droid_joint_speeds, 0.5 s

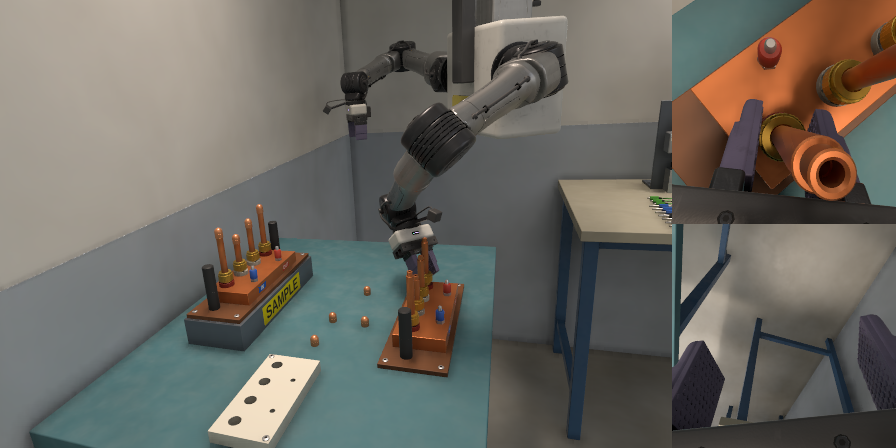R joints 5 102 -12 138 -87 76 -135, 308 -399 323, 0 0 -100, 0 -100 0, 94. L joints 76 33 -127 115 68 -96 17, 322 261 78, -15 63 -76, 97 23 0, 30. Torso joints 500. Base. Camera 675 1197 519, -16 -94 -30, -98 19 -8

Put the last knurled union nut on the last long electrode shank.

[0.01, 0.00, -0.01, 0.00, 0.00, 0.00, -0.01, 0.00, -0.06, 0.18, -0.40, 0.52, -1.69, 0.00, -1.37, 1.00, 0.000, 0.000, 0.000, 0.000]
